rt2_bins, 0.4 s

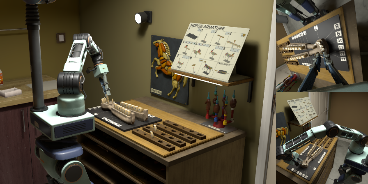R 463 368 126, 2 -48 -88, -2 88 -48, 12. Base. Camera -711 -1538 767, 57 77 -27, 80 -60 1

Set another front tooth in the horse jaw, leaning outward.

0 128 128 119 128 128 128 255 128 128 128
